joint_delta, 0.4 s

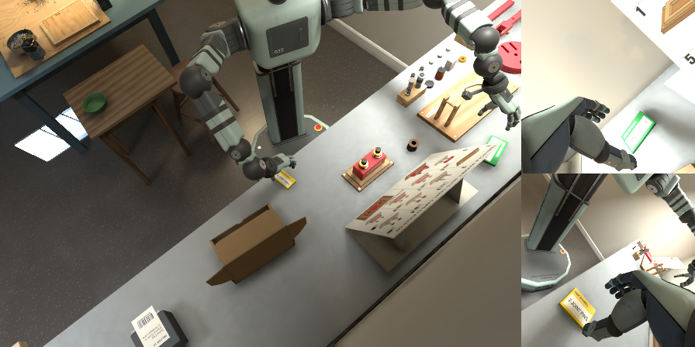R joints 118 25 23 84 0 -59 -124, 487 -166 89, 0 3 -100, -48 88 2, 63, tips 13 1 105, 18 77 106, 3 77 105, -11 78 103. L joints 113 58 62 65 56 9 -54, 600 515 164, 2 3 -100, -86 -50 -3, 76, tips 13 5 104, 17 -83 105, 3 -83 105, -10 -83 102. Torso joints 773. Base. Camera 1057 -245 1170, -48 1 -88, 29 95 -15

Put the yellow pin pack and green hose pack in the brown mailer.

R503502499504500502500499t500500500i500499500m500499500r500499500 L346397473273372416509499t500499500i500500500m500500500r500500500 B500500500
